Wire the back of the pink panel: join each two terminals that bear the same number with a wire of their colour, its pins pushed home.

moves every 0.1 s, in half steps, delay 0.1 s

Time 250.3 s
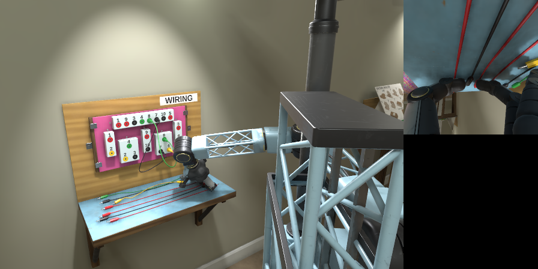C517 R504651534530582549429485569019t500478657i530624658m500520660r470625657e597578474

Rt500504501m500496500
Rt500503501m500496501
Rt500503501m500496501
Rt500503500m500496500
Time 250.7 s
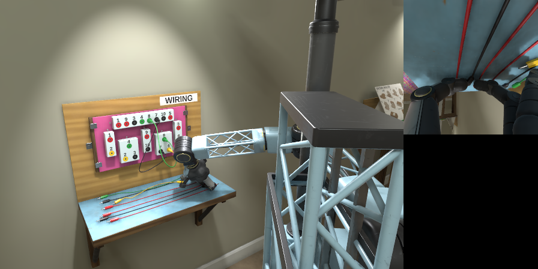C517 R504651534530582549429485569010t500482658i530623659m500515660r470625657e597578474

Rt500504500m500495500
Rt500504500m500495500
Rt500502499i500501499m500495498r500499501
Rt500508495i500498501m500485491r500495505
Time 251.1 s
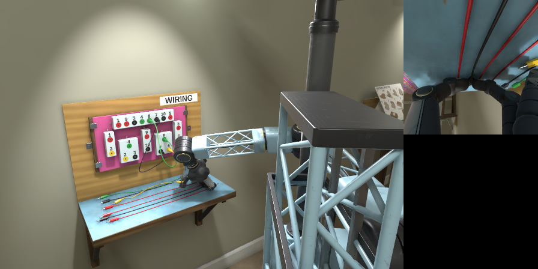C517 R504651534530582549429484569005t500484658i530623659m500512661r470625657e597578474

Rt500514491i500495505m500477484r500493506
Rt500516490i500492506m500475482r500492507
Ri500493506m500475483r500491507
Ri500492506r500493505
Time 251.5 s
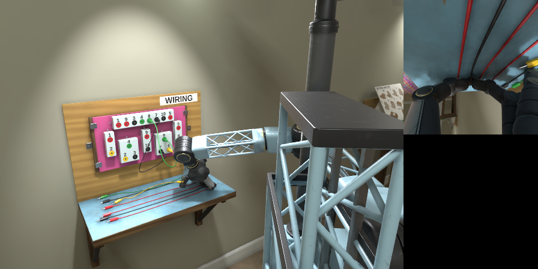C517 R504651534530582549429484569004t500484658i530615665m500512660r470616664e597578474

Ri500492505m500474483r500494504
Ri500493505r500495503
R501502498t500517490r500494503
R501498498t500517489i500494504m500474482r500494504
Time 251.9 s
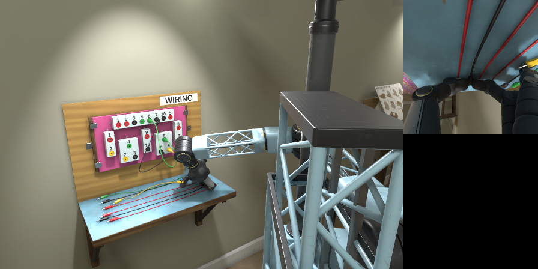C517 R504651535530582549429484569004t500484658i530610669m500511661r470608670e597578474

R505488494i500498501r500493504e487500500
R508476486e493496500
R516470469t500516490i500499500m500476484r500497501
R521470453t500513492i500495503m500481488r500496502
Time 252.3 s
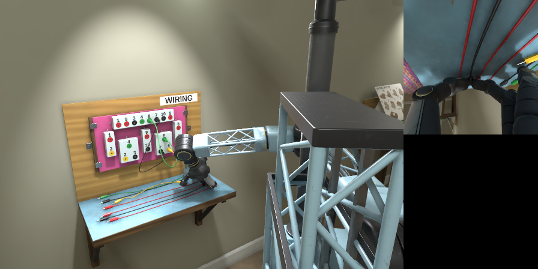C517 R504647533529582549429484569004t500484659i530607671m500511661r470601674e598577474

R526474442t500509495i500493504m500486492r500495502e512452491
R528478441t500511494m500484491e508442489
R523484450t500512493i500497501m500482489
R518492463t500514491m500479486r500498501
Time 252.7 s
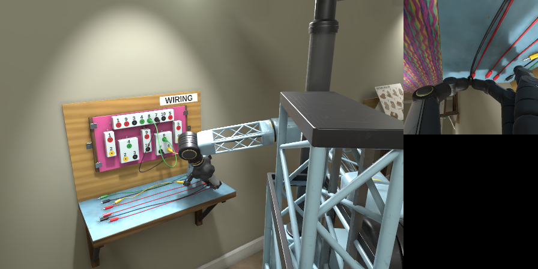C517 R509642521529582550429484569004t500484659i530600674m500511661r470596676e604568472

R509498482t500515490i500499500m500477484r500499500
Rt500512492i500496502m500481488r500497501
Rt500509494i500495502m500486492
Rr500499500
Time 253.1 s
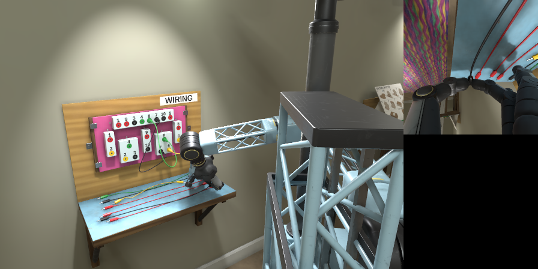C517 R511641518530582549429484569004t500484659i530598675m500511661r470593677e606565471

R502500497r500501500
R504496491500496500500i500499500
R506492479500494503500
R508482463501488506500e518494496
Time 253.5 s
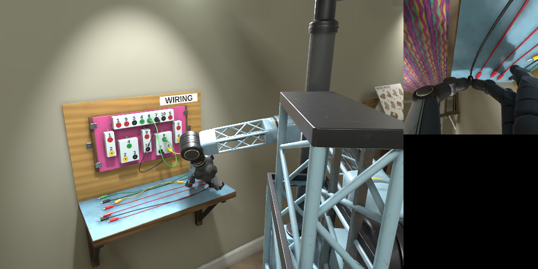C517 R511641517529582550428484568004t500484659i530594677m500511661r470594677e606565471

R508472450500482507500e530488493
R504458438500474510500e540478488
R499448432500468513500t500511493i500501500m500484490r500501499e548474484
R490438434500464513500t500512492m500481488e545478484
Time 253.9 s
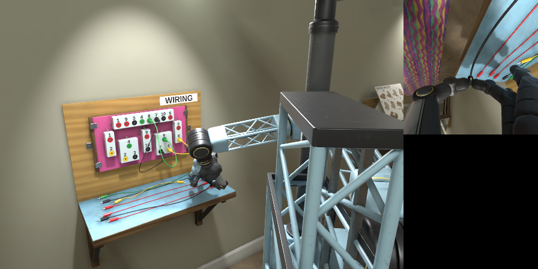C517 R511634507517583554420479557004t500484659i530594676m500511661r470594677e615562469

R479430441500464513500t500514491m500479486e535480487
R465424451500462513500t500515490m500477484e524480488
R456420459499462514500t500517489m500475483e514484491
R448416473499462514500m500474482e505494496
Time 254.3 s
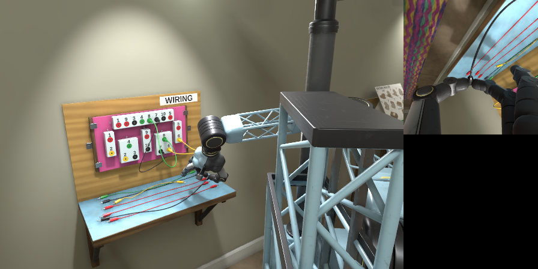C517 R505620495495583556410471534004t500484659i530595676m500511661r470595676e626557465

R443416482499464514500e499500502
R444418495499462514500t500517488e495506504
R445420506501462516500e494512505
R449424521501462516500e493522510
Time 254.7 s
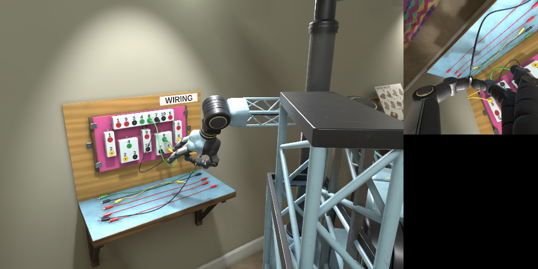C517 R493603492473582551408463510004t500484659i530595676m500511661r470595676e629556464

R453428532501462516500e490530513
R456434547501462516500e485538516
R460436560502462517500e481544518
R463440572502462517500e471548521
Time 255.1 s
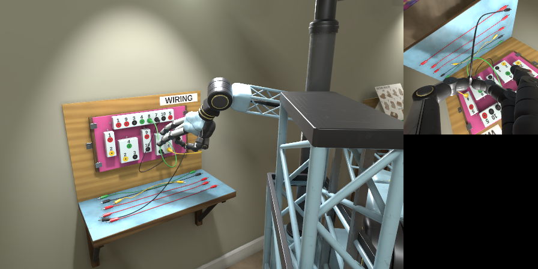C517 R483588499452578541412454486004t500484659i530595676m500511661r470595676e631561465

R467444580501464516500e463548522
R469452587502466514500e449546524
R469458590502470514500e436538524
R471468584502476511500e434526520
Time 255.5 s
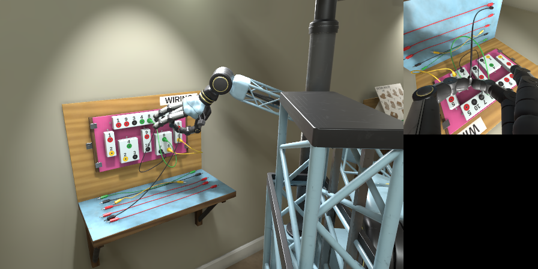C517 R475577516436572527424446464004t500484659i530595676m500511661r470595676e626571469

R473476575501484508500e431518518
R477486560502490504500
R480496543
R487500527502500501500
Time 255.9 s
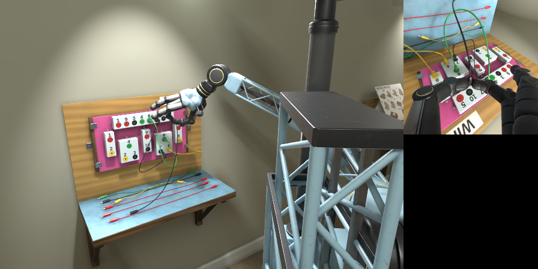C517 R469572530431570519431443456004t500484659i530595676m500511661r470595676e615575472

R492500514t500516489i500499500m500476484r500499501
R498500506t500513492i500498501m500480488r500498501
Rt500510494i500496501m500486492r500496502
R503500500t500509494i500499501r500498501
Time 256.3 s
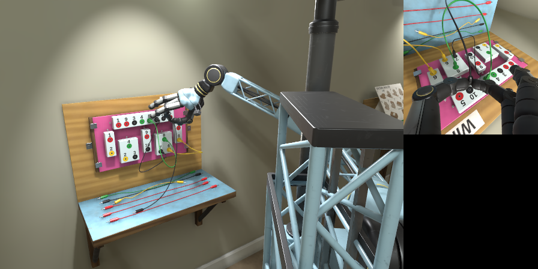C517 R468572533430569519431443456004t500484659i530593677m500511661r470594677e612574472

R501500498502500501500
R501500498i500502499r500501499
hold
hold
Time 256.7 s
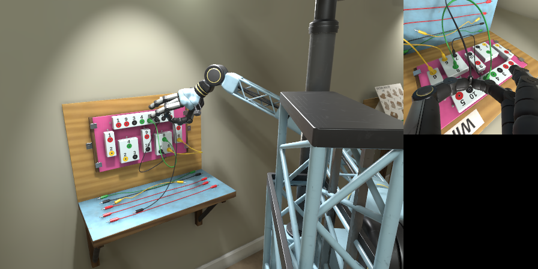C517 R468572533430569520431443456004t500484659i530593677m500511661r470592677e612574472

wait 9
R499500504
R496500512
R490500520498502499500e459500504
R489500524
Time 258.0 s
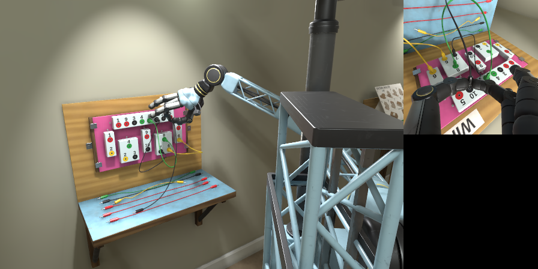C517 R467572534430569520431443456004t500484659i530594677m500511661r470593677e611574473

R489500522
R492498517
R492500514
R489504512
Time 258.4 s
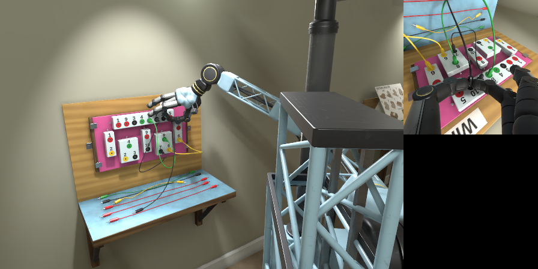C517 R465572539431569520430443457004t500484659i530594677m500511661r470593677e606574473

R490506510
R494506508
R496504505
R496502505
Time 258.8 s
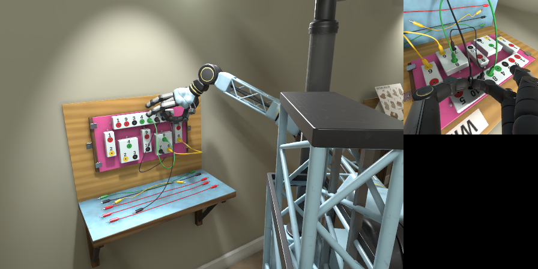C517 R462573541431569520430443457004t500484659i530594677m500511661r470593677e603573473

R498500506t500510494i500501500r500501500
Rt500512493m500483490
R500500503t500511493i500499500
Ri500499500
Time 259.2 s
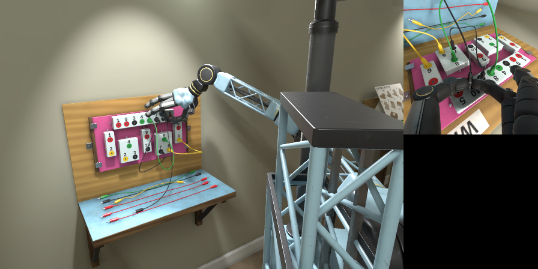C517 R462573542431569520430443457004t500484659i530595676m500512661r470594676e602573473

R499500504t500513492m500480488
R498500503t500515491i500501500m500478486
R496502505t500516489m500476483
R498502506t500517488m500474481
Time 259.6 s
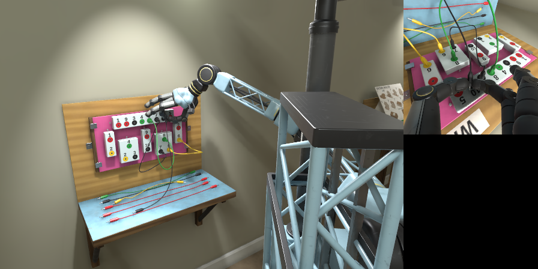C517 R461573543431569520430443457004t500484659i530594676m500512661r470594676e601573473

R499500504t500516489m500476483
R499500504t500514491i500499500m500478486r500499500
Rt500516489m500476483e473506502
Rt500517488m500474482r500501500
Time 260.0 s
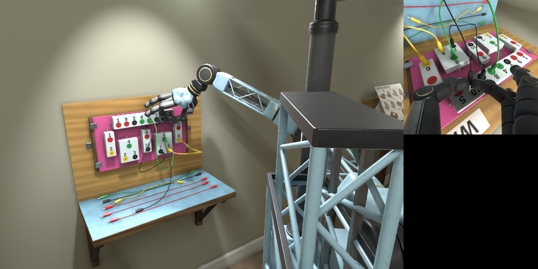C517 R461573544431569520430443457004t500484659i530594677m500512661r470594677e600573473

Rt500516489m500476484r500501500
Rt500517488i500501500m500474482
hold
Rt500514491i500499500m500478486r500498501
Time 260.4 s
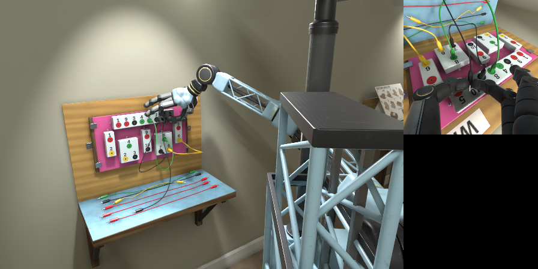C517 R460573544431569520430443457004t500484659i530594676m500512661r470595676e600574474

Rt500511493i500497501m500484490r500497501
R505500494t500509494i500498501m500486492
R510500487i500501500r500499500
R517500478r500502499
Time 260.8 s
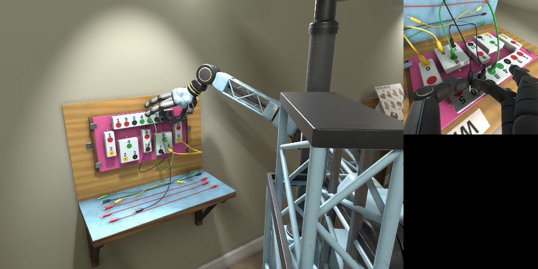C517 R461573544431569520430443457004t500484659i530592677m500511661r470592677e600574474

R520502470
R521502466
R524500465e516506499
R520500470
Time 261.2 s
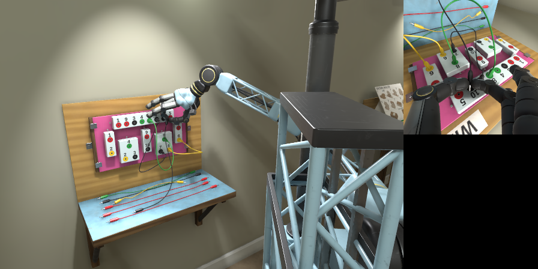C517 R464573538431569521430443457004t500484659i530593677m500511661r470593677e606574473

R515500477
R508502486
hold
hold
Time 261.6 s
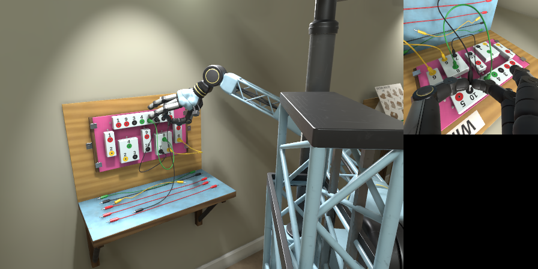C517 R467573533431569520430443457004t500484659i530593677m500512661r470594677e611575473

hold
hold
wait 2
R505498496
R509496494
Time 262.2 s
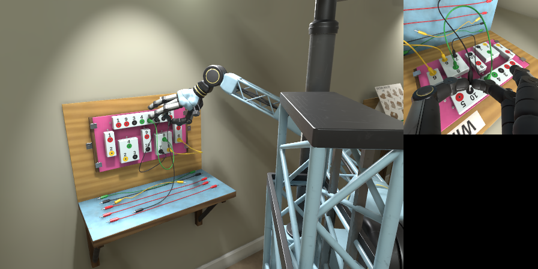C517 R467573534431569520430443457004t500484659i530593677m500512661r470594677e611575473

R518492489
R529490485
R544490476500502500500e526496495
R555494467498506499500e535500494
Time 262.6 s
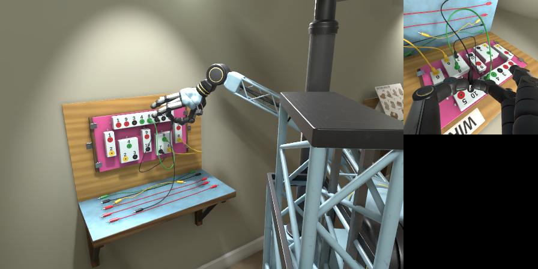C517 R471571531431569520430443457004t500484659i530593677m500512661r470594677e614574472

R565504454498510496500e552494487
R571516446499516494500t500511493i500501499m500484490r500501500e562484482
R574532439500522490500t500512492m500481488e565478477
R574546436498528489500t500514491m500479486e563470473
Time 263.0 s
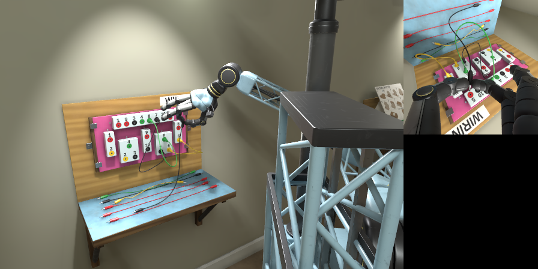C517 R484573522435571527425445464004t500484659i530594677m500512661r470594676e628573469

R570560438498532486500t500515490m500477484e552470474
R571570443498534486500t500517489m500475483e541468476
R568578451498536486500t500517488m500474481e531468479
R568582461498536486500e521470483
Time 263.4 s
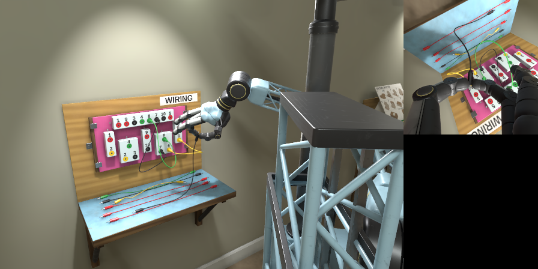C517 R498585510449576540414452483004t500484659i530594676m500512661r470595677e643569462

R565588471497534485500e510478490
R563592480498534486500e501484496
R560596488498534486500e492488501
R558598494498534486500e482494507
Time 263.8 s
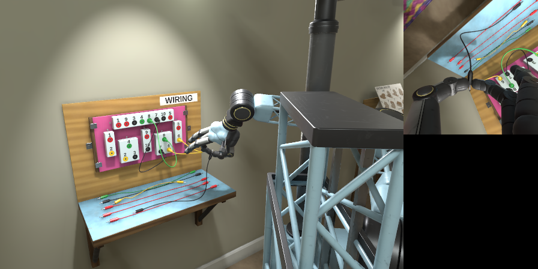C517 R512603505467580550409460505004t500484659i530594676m500511661r470595677e650565458

R552596502498534486500e472498514
R545594507498534486500e464504521
R536588512498534486500e447504527
R528582516498536486500e436502532
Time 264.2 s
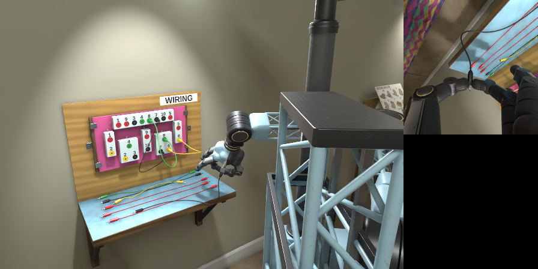C517 R522623506488583554409468528004t500484659i530594676m500511661r470595677e649566458

R514566521498536486500e418498535
R501552526499536484500e401502540
R482538534499536484500
R466526542500534487500
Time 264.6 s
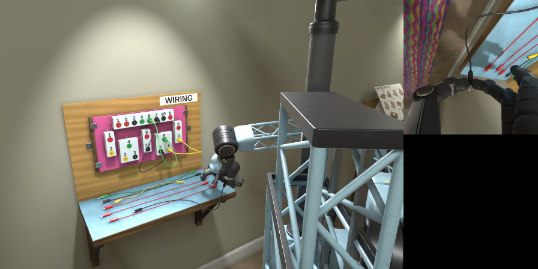C517 R525636511510584554417477550004t500484659i530594676m500511661r470595677e638567464

R452518549500530490500
R447514553500524490500e376514531
R443516555500518493500
R445520556501512496500
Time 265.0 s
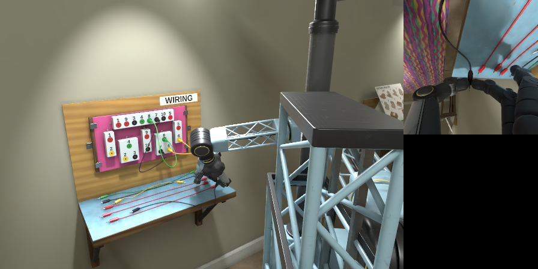C517 R516639521527582550427484566004t500484659i530594676m500511661r470595677e616567470

R453522552e415520513
R458526546e432528511
R468528536e446530509
R477528527
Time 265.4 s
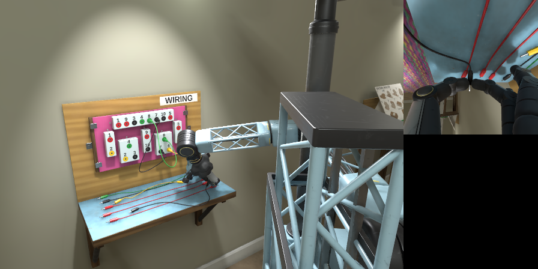C517 R507644531530582549430485569004t500484659i530594676m500512661r470595677e601571473

R486526515
R494520508t500516489m500476483r500499500
R498512503t500513491i500498501m500480487r500498501
R500510500t500509494i500497502m500485492r500497501
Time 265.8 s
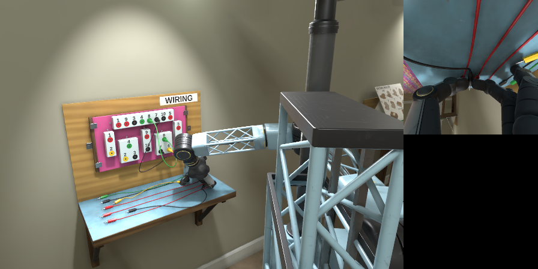C517 R504648534530582549429484569004t500484659i530594676m500511661r470594677e597574474

R500508500t500511493i500498501m500484490r500499500
Rt500512492i500499500m500481488
Rt500514491i500501500m500479486r500502499
Rt500515490i500501500m500477484
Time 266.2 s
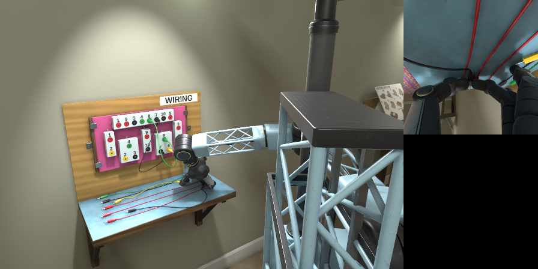C517 R504649534529582549429484569004t500484659i530593676m500512661r470592677e597575474

Rt500517489m500474482
Rt500516490m500476484
Rt500507496m500488494
Rt500499500m500499500r500499500
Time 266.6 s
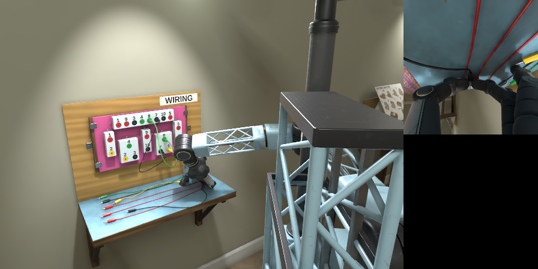C517 R504649534529582549429484569004t500485659i530595676m500512661r470593677e597575474

Rm500501500
hold
Rt500498500m500502499r500501500
Rt500497501m500503500r500501500
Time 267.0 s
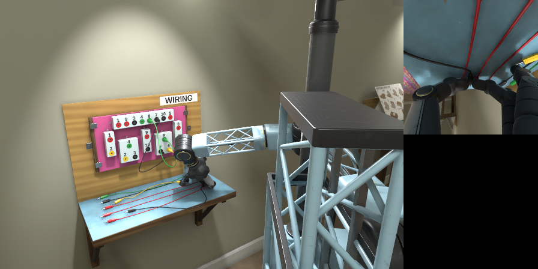C517 R504649534529582550429484569005t500484659i530595676m500512662r470592677e597575474

Rt500493500i500505497m500506500r500506498
Rt500489500i500513494m500508500r500518491
Rt500489500i500523486m500506499r500520489
Rt500491500r500517489
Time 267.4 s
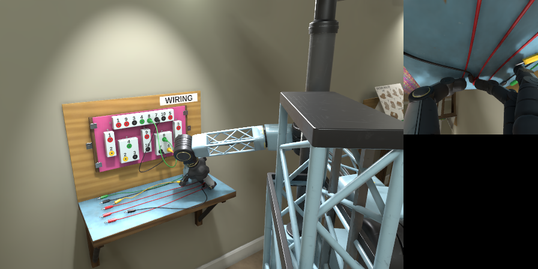C517 R504649534529582549429484569018t500477658i530604672m500519661r470605672e597575474

Rt500494500i500513490r500513490
Rt500497500i500509492r500511491
Rt500499500i500506495
Rt500501500i500504497r500505496
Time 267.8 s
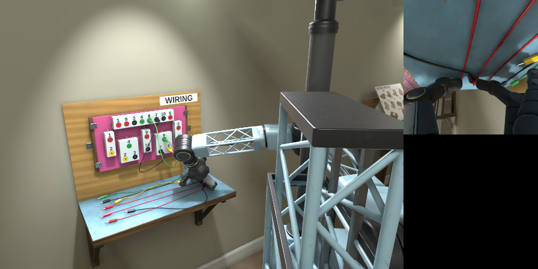C517 R504649535530582549429484569026t500471658i530621659m500521661r470621660e597575474

Rt500504500i500502498
Rt500505500
R503496500t500505500
R503490500
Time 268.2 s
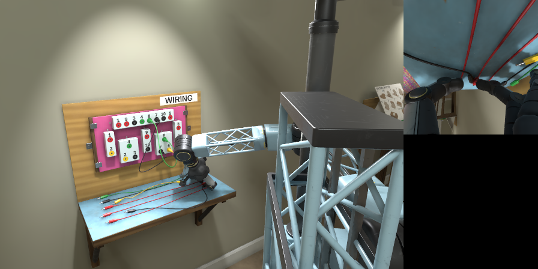C517 R504649535530582549429484569023t500474658i530624657m500521661r470625657e597575474

R506480495i500501500
R511472486e496492499
R523468473
R535470461
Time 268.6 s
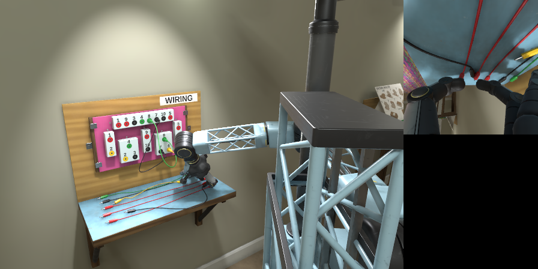C517 R505644533529582549429484569021t500477658i530626656m500521661r470625657e598573474

R542472454
R542474452e523450487
R536482459e512450487
R527486471e502464491
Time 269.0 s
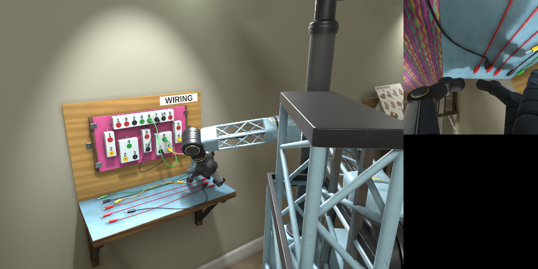C517 R513639524529582550429484568021t500477658i530625657m500521661r470625657e607566471

R515496484
hold
hold
hold
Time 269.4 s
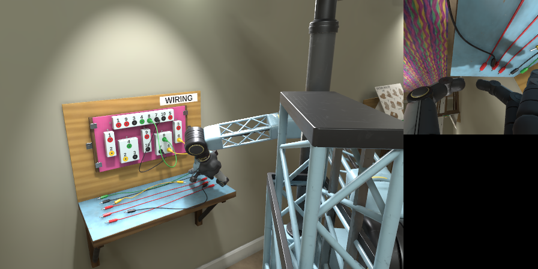C517 R515638521529582550429484569021t500477658i530625657m500521661r470625657e610561470

hold
R505498496498496499500
R510494493498492499500
R519484485498486499500
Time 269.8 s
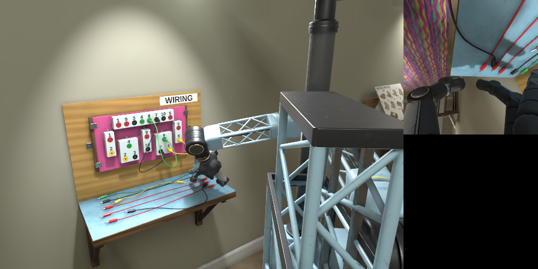C517 R515637521529582549428485568021t500477658i530625657m500521661r470625657e610561470

R526478479500480497500
R535468474500472497500e543474483
R537464471498466496500e556476480
R536458469496464495500e558474476
